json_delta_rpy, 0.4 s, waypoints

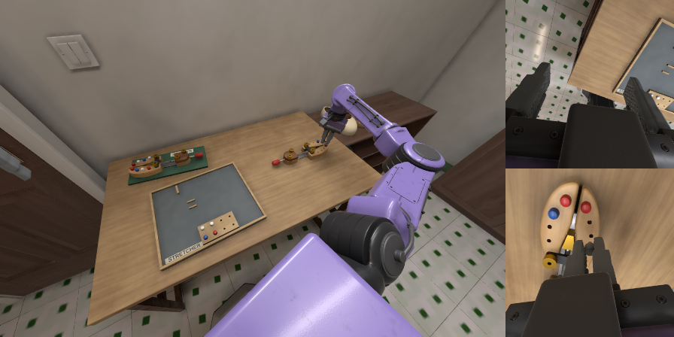R 374 -700 87, -1 1 -100, -98 -18 1, 12. L 600 239 317, 0 0 -100, 0 -100 0, 94. Base. Head -39 49. Camera 111 -50 594, 51 -41 -75, -63 -78 0

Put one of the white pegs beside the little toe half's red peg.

{"right": {"position": {"x": 0.6, "y": -15.2, "z": -16.1}, "rotation": {"roll": -1.0, "pitch": -0.5, "yaw": -1.5}, "grip": 0.00}, "left": {"position": {"x": -0.1, "y": 0.3, "z": 0.0}}, "base": {"forward": 0.0, "left": 0.1, "turn_left": 0.0}, "head": {"pan": 0.1, "tilt": 0.0}}
